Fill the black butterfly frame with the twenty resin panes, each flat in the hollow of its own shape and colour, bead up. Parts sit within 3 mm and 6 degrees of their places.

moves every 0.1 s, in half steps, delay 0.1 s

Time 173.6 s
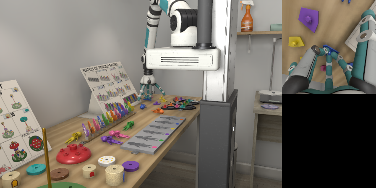C512 R512589667499600500441500581008t500489645i606465635m508510645r493510646l393465634e527439620

R539468483500548500500i494502505l506502504
R551484480500562500500i494502504l506502504
R557494479500570500500i497501502l506502504
R559498478500572500500l507502504
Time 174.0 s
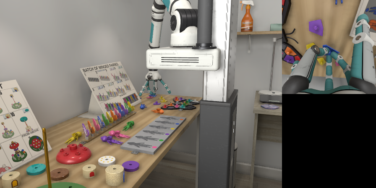C512 R522584664500600500477500597008t500489645i599468640m508510645r493510645l400468639e533431617

R559498478500574500500i497501502l507502504
R558500476500574500500
R558498476500572498500l505502502
R558498476500572498500
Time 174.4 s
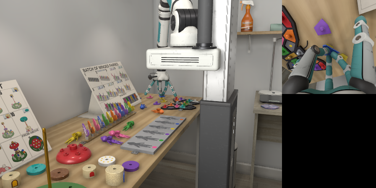C512 R534584659500600500533500594008t500489645i597469642m508510645r493510645l407470644e540429617

R559498478500574500500
R558498476500574500500
R558498476500574500500
R558498476500574500500
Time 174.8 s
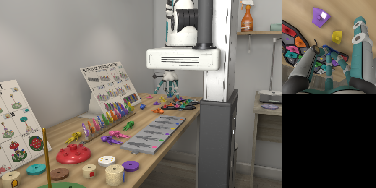C512 R547584654500600500579500562008t500489645i596469642m508510645r493510645l411471645e548427616

R558498476500572500500
R559500478500572500500
R559500478500574500500
R556498477500574498500
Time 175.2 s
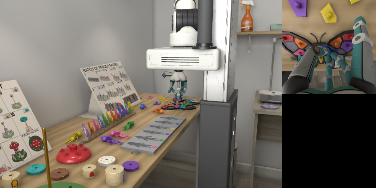C512 R560584650499600500600501509008t500489645i596469642m508510645r493510645l411471645e557425615

R556498477500572498500
R556498477500572500500
R557500479500572500500
R549504481500562500500
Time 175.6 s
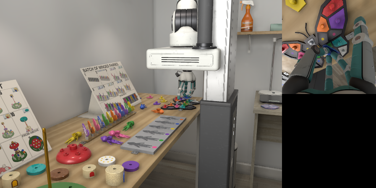C512 R573584645499600500589500454008t500489645i596469642m508510645r493510645l411471645e565425613

R539510483500550500500
R526518490500534498500
R513522495500520498500
R503520497
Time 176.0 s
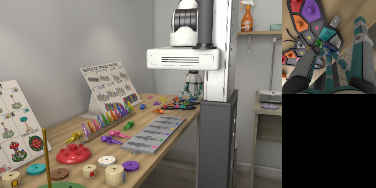C512 R581587642500600500569500427008t500489645i596469642m508510645r493510645l411471645e572427613

R502514498
R500506498
hold
hold
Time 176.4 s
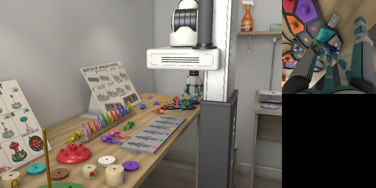C512 R581590642500600500567500426008t500489645i596469642m508510645r493510645l411471645e573429615

hold
hold
R498500498
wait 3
R498500498500506500500t500513492m491490492r508489492
R498502498500510500500t500510494m493492494r506492494
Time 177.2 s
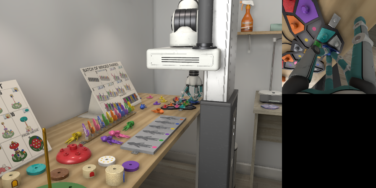C512 R581590642500600500567500426008t500489645i596469642m508510645r493510645l411471645e573429615

R498504498500508500500t500503498m498497498r502497498
R498506498t500499500m501500500r500501500
Rm501501500
Rt500499500r499501500
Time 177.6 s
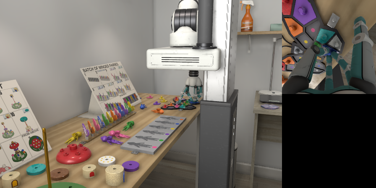C512 R581591642500600500563500423011t500487645i596469642m509511646r493511646l411471645e573430616

R500500500t500499500m500501500
Rt500498500i501500499m501502500r498501500l498499499
hold
Rt500500499i503499498m500501500r499500500l496499498
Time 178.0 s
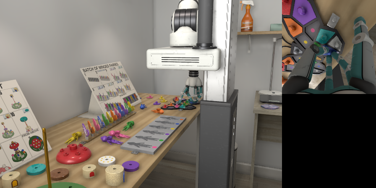C512 R581592642500600500563500423014t500485646i596469642m509512646r491512646l410471644e573431616

R500482498t500497500i509497493m501502500r498502500l487496493
R498460498t500497501i512496491m501502501r498502501l485495491
R477460507500490500500i511496491r498503501l487496492
R447478520500478500500t500498501i508497493l489496492
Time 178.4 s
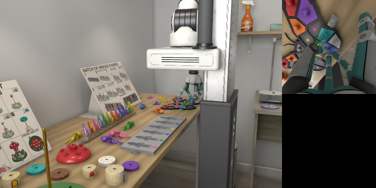C512 R580586642500600500564500423019t500483646i606466635m510514646r490514646l397467637e572427613

R417492533500464500500i505498496l492497494
R395498542500454500500i503499497
R384500547500450500500l498499498
R382498549500448502500
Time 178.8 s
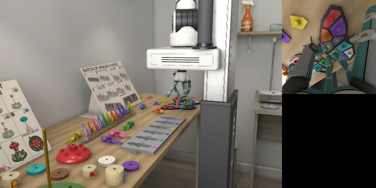C512 R561585651500600500584500445021t500481646i612463630m511515647r489515647l389464631e560426615

R397502542500454502500i503499497l499500499
R415510534500464502500i504499496
R442512524500474502500i504499496
R468512513500484502500i504499496
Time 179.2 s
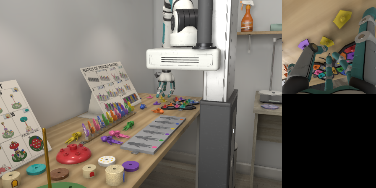C512 R539586660500600500597500475021t500481646i610464632m511515647r489515647l388463630e545430618

R487508505
Ri504499496
hold
Ri504499496
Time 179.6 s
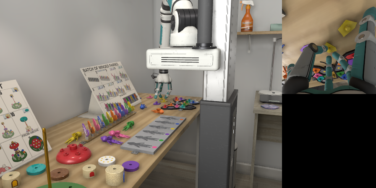C512 R537588661500600500598500479021t500481646i610464632m511515647r489515647l387463629e542432620

hold
hold
R502498498
R503498497
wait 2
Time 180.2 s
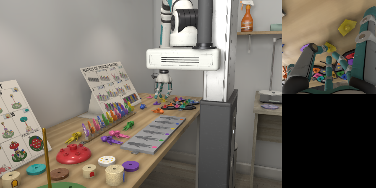C512 R537588661500600500598500479021t500481646i611464631m511515647r489515647l387463629e542432620

R500512500
R500526500t500501500i502499498m499499500r501498500
R502524500t500505500m497496500r503496500
R502514500502498500500r503496500
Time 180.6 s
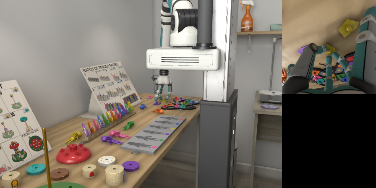C512 R537592661500600500598500479020t500482646i611464631m510514647r489515647l387463629e542435621

Rt500505500m497496500r503496500
R499500496t500501499m499499499r501499499
Rt500507496i499500500m496495496r504495496l503501503
Rt500513492i497501503m493491493r507491493l506502505
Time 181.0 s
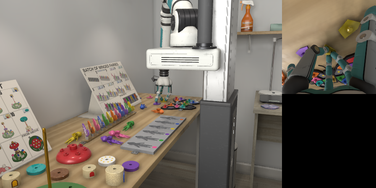C512 R537593661500600500598500480011t500486646i612464630m508511646r492511646l388463629e542436622

Rt500515491i494502505m492489492r508489492l506502505
Ri494502505l506502505
R503484493i494502505l506502505
R509460486i494502504r507489493l506502505
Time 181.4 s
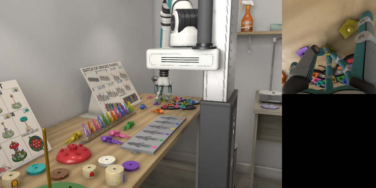C512 R537593661500600500598500480008t500488645i605466636m507509645r493510645l394466635e542436622

R520452469i496501503l506502504
R533462445l506502504
R547476426l506502504
R556490411l507502504
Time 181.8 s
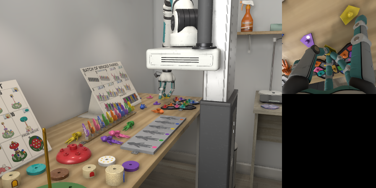C512 R542584652500600501598500480008t500488645i599468640m507509645r493510645l401468640e545427617

R554500412
R545506426
R533514445l503501501
R521522465
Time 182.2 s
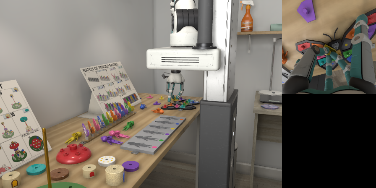C512 R553585635499600501598501480008t500488645i600467640m507509645r493510645l407470644e552423613

R510524481l503501501
R505518493
R502510498
R500504498
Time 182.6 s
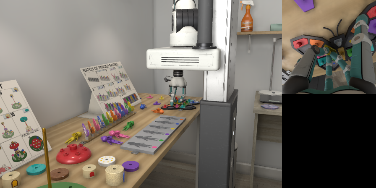C512 R555589631500600500598500480008t500488645i600467640m507509645r493510645l410471645e555426615

hold
hold
R500500500
R500504502500502500500t500510494m494492495r506492495
R500506500t500504498m498497498r502497498
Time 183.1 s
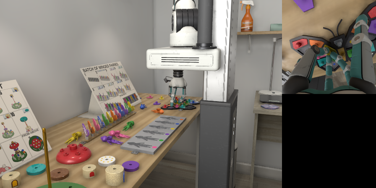C512 R555590632500600500598500479008t500488645i600467640m507509645r493510645l411471645e555427616

R500506498t500499500m500501500r500501500
R500504498
Rt500499500m500501500r500501500
Rm501501499r499501499
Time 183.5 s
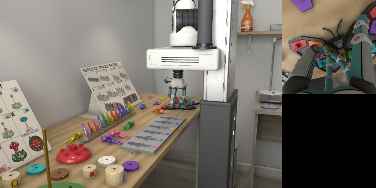C512 R555591632500600500598500479011t500486646i600467640m507511646r492512646l411471645e555428617

Rt500499499
Rt500499499
hold
R500482500t500498501i505499496m502502501r498502501l491497495
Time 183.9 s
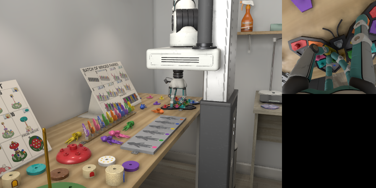C512 R555591632500600500598500479013t500485645i600467640m508512645r491512645l411471645e555428617

R500460500t500497501i506498496m502503501l484495491
R491462516500496500500t500497501i510497492r498502501l484495490
R481478543500490500500m502502501r499502501l486496490
R471492570500484500500i507498493l491497493
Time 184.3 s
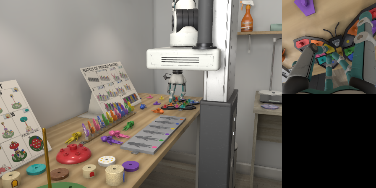C512 R554585635500600500598500481019t500482646i607465635m510514646r490514646l396466636e554423613

R463498590500480500500m501501501l494498495
R457500598500480500500i503499497l497499497
R457498600500480500500
R457498600500478500500
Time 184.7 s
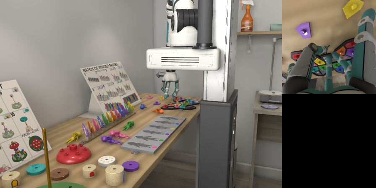C512 R546585655500600500600500496021t500482646i609465633m511515647r489515646l388464630e548427616

R457498600500478500500
R463504588502482500500i504499496
R469510571502486502500
R480512548500490502500
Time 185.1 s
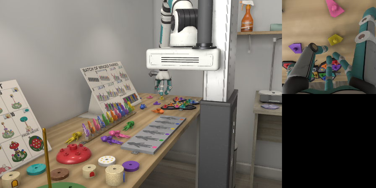C512 R537586676501600500599500511021t500482646i610464632m511515647r489515646l388464629e543435621

R490510527500494500500
R496506509502496500500
R498502500
hold
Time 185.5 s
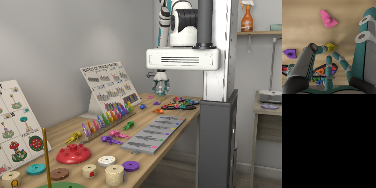C512 R535588682500600500599500515021t500482646i610465632m511515647r489515646l388464629e542441624

hold
R502510498
R502524500500502502500t500501500i502499497m499499500r500499500
R502522500t500504500m497496500r502496500
R502512498
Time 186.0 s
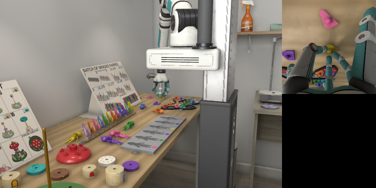C512 R535591682500600500599500515021t500482646i610465632m511515647r489515646l388464629e542443625

R501506496t500504500m497496499r503496500
Rt500504500m497496499r503496500
Rt500503498m498497498r502498498
R500500498t500509494i501499499m495493495r505494495l504501504
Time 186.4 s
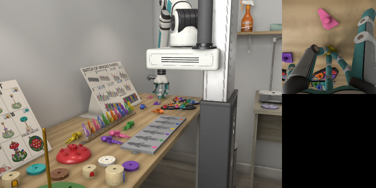C512 R535593682500600500599500514011t500486647i609465633m508511646r492511647l388464629e542445626

R500496498t500514491i498500501m492489492r508490492l506502505
R501472496500494500500t500515491i496501504m492489492r508489492l506502505
R505452493500484500500i495502504l506502505
R511454487502466500500i496502503l506502505
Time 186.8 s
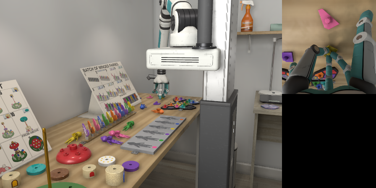C512 R535591682500600500599500516008t500488645i605466636m507509645r493510645l393465634e542443625

R516468482500450500500t500513492i496502503l506502504
R518482480500438500500i495501503l506502504
R519494477500428500500i496501503l506502504
R521498475500424498500i496501502l507502504
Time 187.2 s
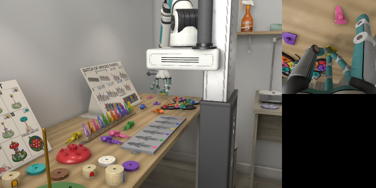C512 R538584678500600500587500550008t500488645i600468640m507509645r493510645l400468639e544436622

R521498475500426498500
R520498473500426500500i499500500l505502503
R521498475500424500500i497501501l505502502
R521498475500424500500i496502502
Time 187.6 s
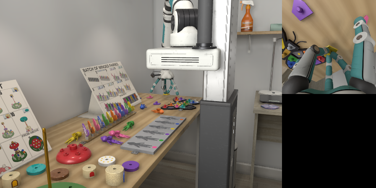C512 R542584673500600500545500589008t500488645i596469642m507509645r493510645l406470643e546434621

R519498475500426500500
R519498475500426500500i495502502l501500501
R521498475500424498500
R521498475500424498500
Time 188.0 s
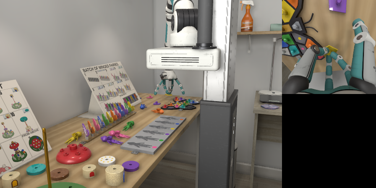C512 R546584668500600500489500599008t500488645i592470644m507509645r493510645l410471645e549431619

R519498475500424500500
R521498475500424500500
R521498475500426500500
R519498475500426500500
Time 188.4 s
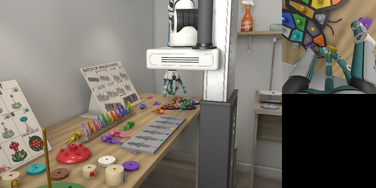C512 R551584663500600500436500577008t500488645i589471645m507509645r493510645l411471645e551429618

R519498475500424500500
R521498475500424500500
R521498475500424500500
R519498475500424498500
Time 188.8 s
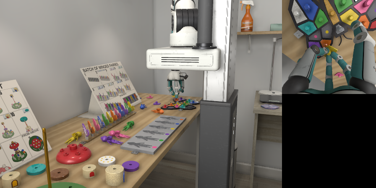C512 R556584658500600500404500529008t500488645i589471645m507509645r493510645l411471645e554428617

R519498475502424498500
R521498475500426500500
R521500475500428500500
R516504478500436500500
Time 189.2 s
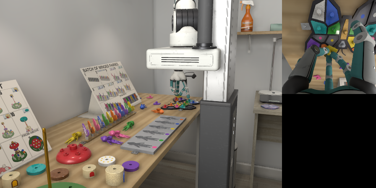C512 R560584652500600500404500472008t500488645i589471645m507509645r493510645l411471645e557426615

R512510483500448500500
R509518488500464500500
R505524493500480500500
R502520498500490500500
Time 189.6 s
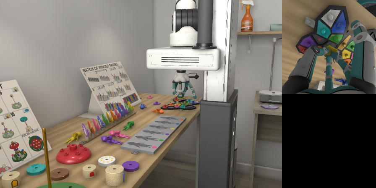C512 R563586649500600500423500436008t500488645i589471645m507509645r493510645l411471645e559427616

R502514498m491490492r507489492
R502506498
hold
hold
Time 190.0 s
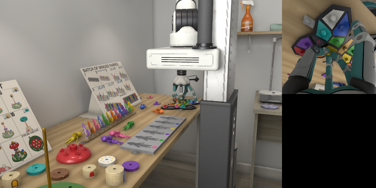C512 R563590648500600500426500433008t500488645i589471645m507509645r493510645l411471645e560430618

R500500498502506500500
R499504496502510500500t500510494m494492494r505492494
R499508496t500503498m498497498r502497498
R500508498500502500500t500499500m500501500r500501500
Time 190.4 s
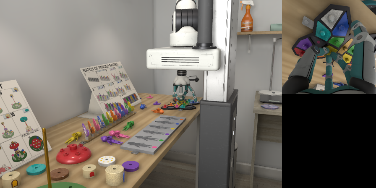C512 R563590648500600501423500436008t500488645i589471645m507509645r493510645l411471645e560430618

hold
Rm500501500r500501500
Rt500499500m500501500r499501500
Ri502499499m501502500l498500499
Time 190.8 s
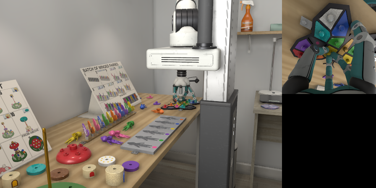C512 R563592648500600500423500436011t500486646i589471645m508511646r492511646l411471645e560431619

Rt500498500
Rt500499500i503499499m501501500l497499499
R500494498t500498500i510497494m502502500r499502500l489496493
R500476498t500497501i513496492m502502501r498503501l487495492
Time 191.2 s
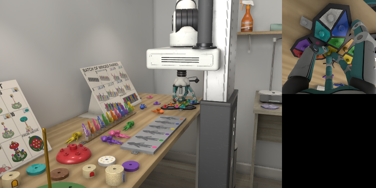C512 R563592648500600500423500436014t500484646i591471644m508512646r491512646l409471645e560431619

R496458501i513496492m502502501l487496492
R474466512500506500500i514495491l488496491
R447482527500514500500i510497493m501501500
R421494541500520500500i507498494m501501500
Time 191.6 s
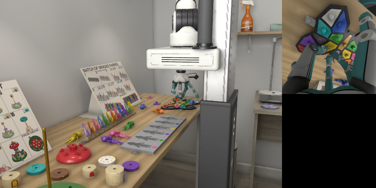C512 R561585649500600501421500438020t500482646i606466635m510514646r489514646l393465635e558427616

R405498550498524500500i503499497l496499496
R399498554500524500500
R399498552500524500500i504499496l496499496
R399498554500526502500i504499496l496499496
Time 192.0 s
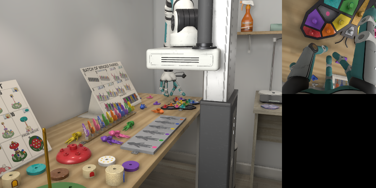C512 R542585660501600500412500452021t500482646i609465632m511515646r489515646l391465633e545429618

R399498554500526502500l496499496
R399498554500524502500i504498496
R401498551502524502500
R401498551502526502500
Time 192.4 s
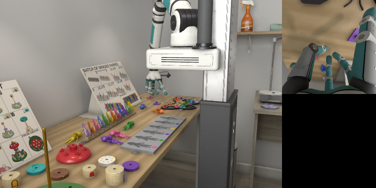C512 R519585673500600500405500470021t500482647i610465632m511515646r489515646l392465633e532436620

R403498551500524502500i501500499
R418504543500520502500
R436510533500516502500
R460512521500510502500
